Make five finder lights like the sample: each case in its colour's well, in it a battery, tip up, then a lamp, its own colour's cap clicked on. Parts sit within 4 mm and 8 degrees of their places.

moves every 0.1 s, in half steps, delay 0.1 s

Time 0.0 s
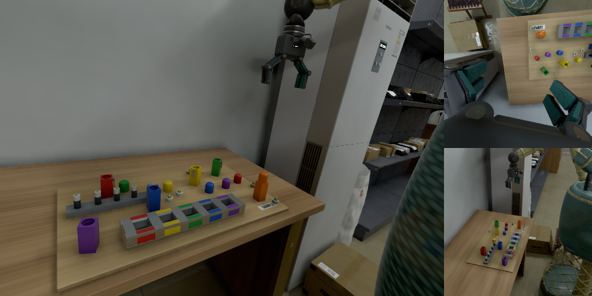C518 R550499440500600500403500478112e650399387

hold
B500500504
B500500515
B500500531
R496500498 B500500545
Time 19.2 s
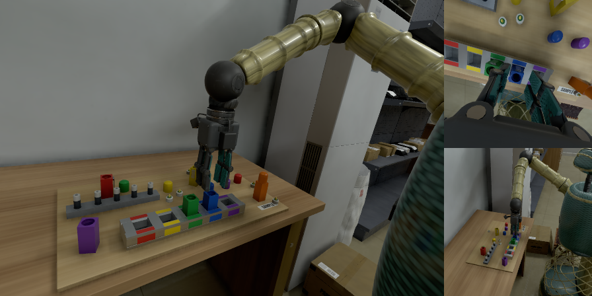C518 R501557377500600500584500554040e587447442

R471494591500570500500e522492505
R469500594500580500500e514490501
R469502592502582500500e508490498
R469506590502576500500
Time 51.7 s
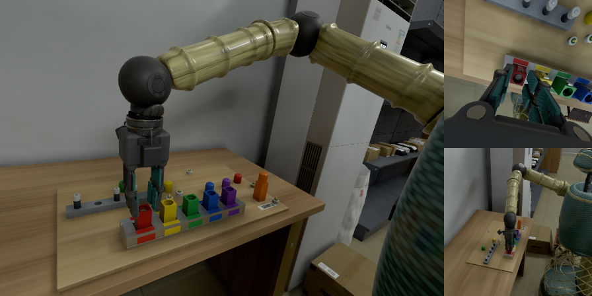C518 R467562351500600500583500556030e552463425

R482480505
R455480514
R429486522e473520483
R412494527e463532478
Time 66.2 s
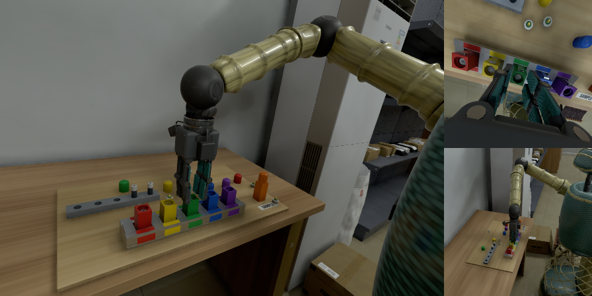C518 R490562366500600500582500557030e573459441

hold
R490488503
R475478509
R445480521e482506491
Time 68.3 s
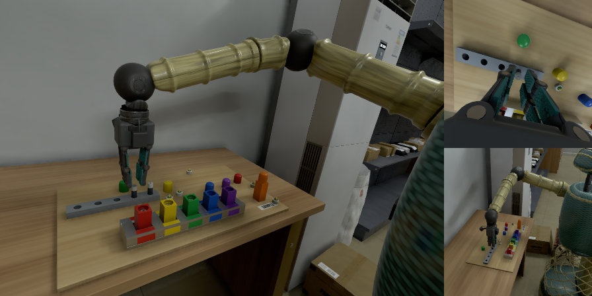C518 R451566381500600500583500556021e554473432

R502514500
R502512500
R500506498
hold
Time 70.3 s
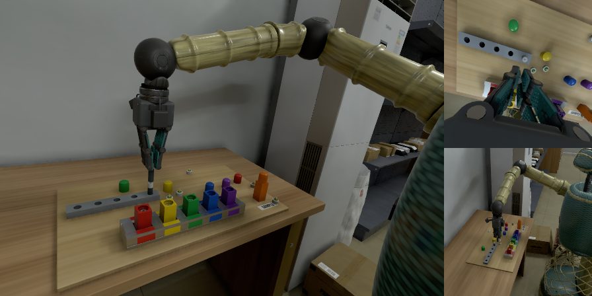C518 R465551379499600501583501556008e564463436

R609486484e570468530
R609488484e569470528
R605492484e565476526
R593496485e557482521
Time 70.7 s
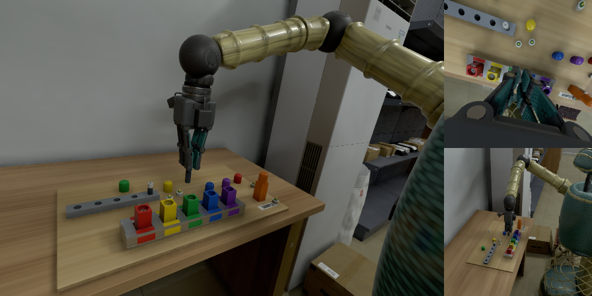C518 R489548376499600501582501557008e580455443

R565506489
R536514494
R516518497
R504514498
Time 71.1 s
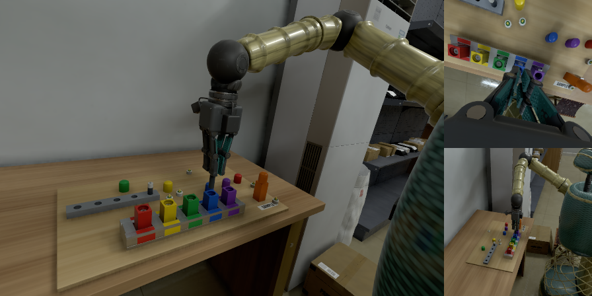C518 R501549374500600500582500557008e589452446

R500508500
R500502500
hold
hold
R500512498
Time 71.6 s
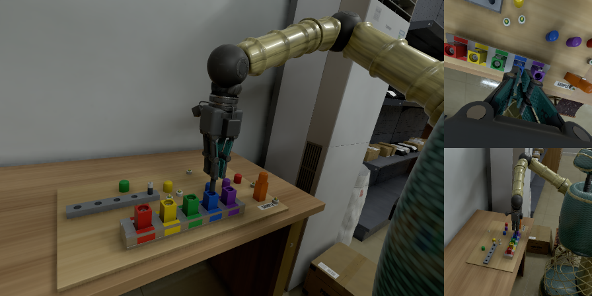C518 R502551374500600500583500556008e589453447

R500526500
R498538500e488522505
R500542500e486524505
R500534500e488518503
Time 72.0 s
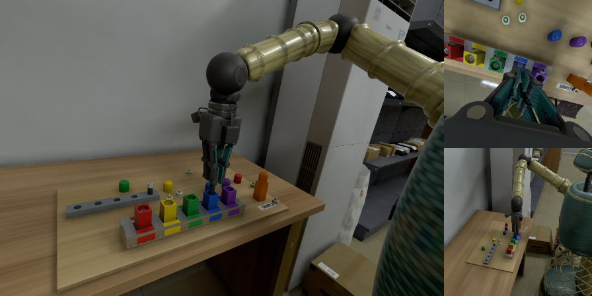C518 R502556374500600500583500556008e587455447

R500522498
R500516498
R500512500
R500506500
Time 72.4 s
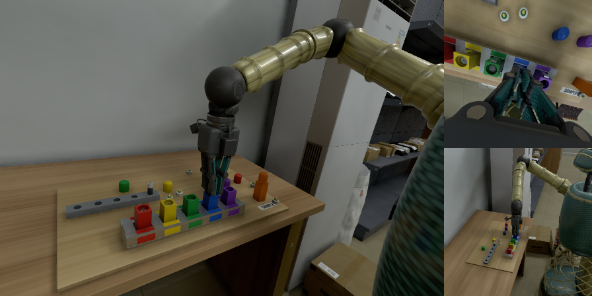C518 R502562374500600500582500557008e585458448

hold
hold
R500500500500500500522
hold
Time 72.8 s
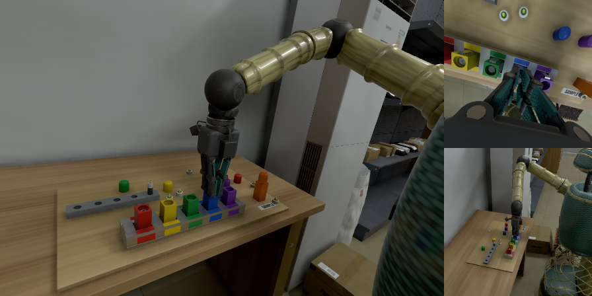C518 R502562374500600500582500557008e585458448

hold
hold
hold
hold
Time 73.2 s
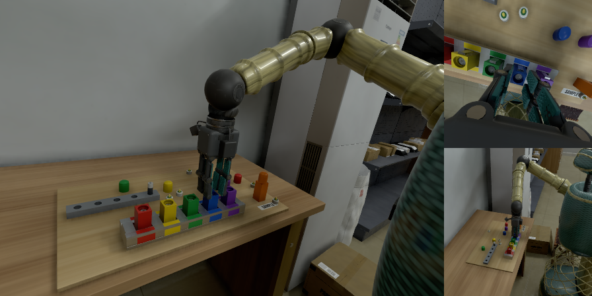C518 R502562374500600500582500557030e585459448

hold
R494490502
R482480505
R455480514e484504493
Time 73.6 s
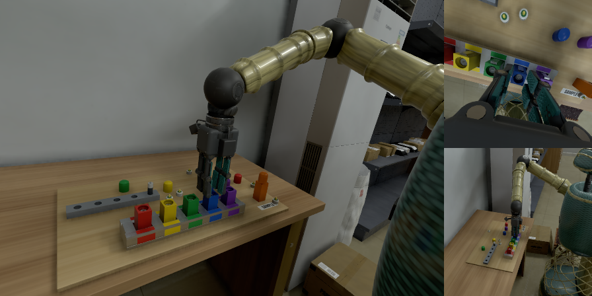C518 R501561374500600500583500556030e585458447

R429486522e470514490
R412492527e459518486
R406496529e453520481
R406500529e449524479
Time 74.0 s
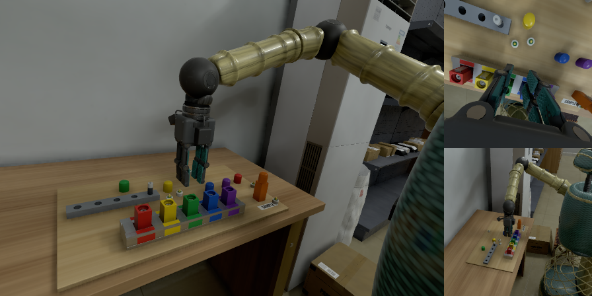C518 R485558379500600500583500556030e579460445

R408504529e449526479
R414508527e451526479
R425512524e457526480
R451520517e469524486
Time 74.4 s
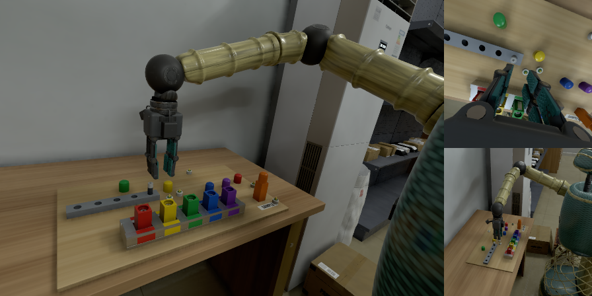C518 R465559385501600500583500556030e568466441

R475528509e480518493
R490522503e492512500
R496512500
hold
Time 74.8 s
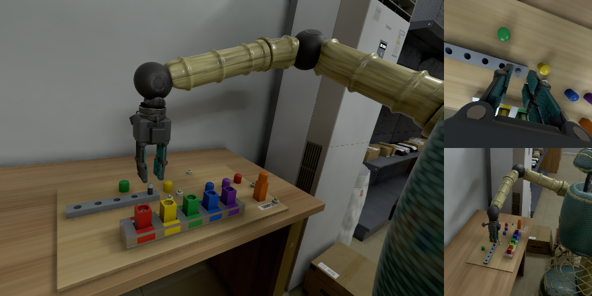C518 R460564387500600500583500556030e563470439

hold
hold
R502508500500500500491
R502516500
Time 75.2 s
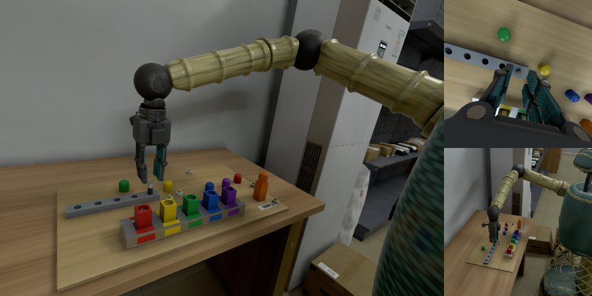C518 R460564387500600500582500557029e563471439

R500520500
R498518500
R500514500
R500510500
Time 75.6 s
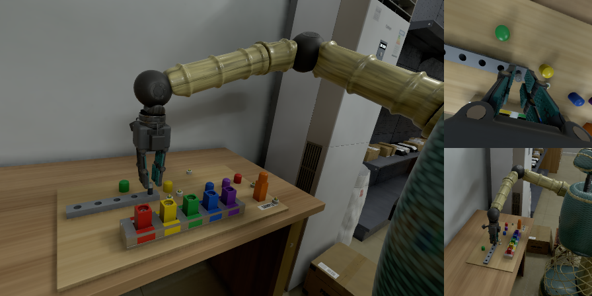C518 R460568387500600500583500557021e562472439

R500506500
hold
hold
hold
R500498498500500500479
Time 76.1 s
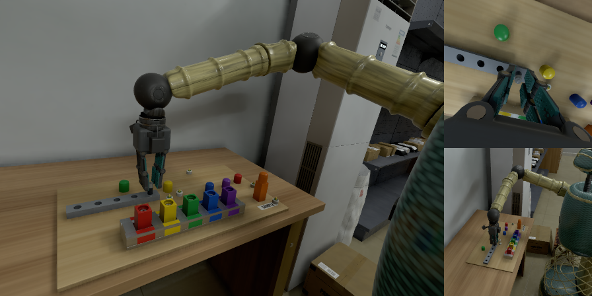C518 R460570387500600500583500557021e562473439

hold
R500500500
hold
hold
